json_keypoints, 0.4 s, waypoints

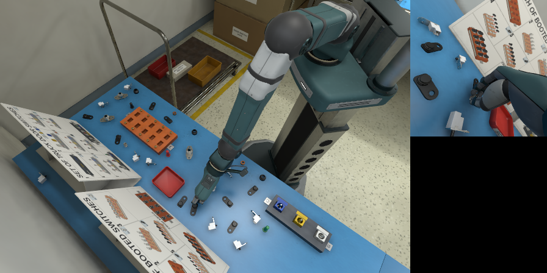R 535 343 22, 18 -7 -98, 68 73 7, 5, tips 15 36 124, 24 54 126, 6 58 125. Base. Camera 579 613 870, -10 -52 -85, -99 15 2
{"arm": {"points": [513.8, 351.0, 139.5, 526.4, 333.8, 20.8, 543.4, 352.1, 22.6], "thumb": [14.8, 36.0, 124.4], "index": [23.8, 54.4, 125.8], "middle": [6.3, 57.7, 125.4]}, "base": [0.0, 0.0, 0.000]}

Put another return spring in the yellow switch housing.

{"arm": {"points": [510.9, 352.4, 180.6, 525.1, 337.2, 61.9, 539.0, 352.3, 63.4], "thumb": [15.2, 40.2, 123.2], "index": [23.5, 52.8, 125.1], "middle": [6.2, 56.6, 125.1]}, "base": [0.1, 0.0, 0.001]}
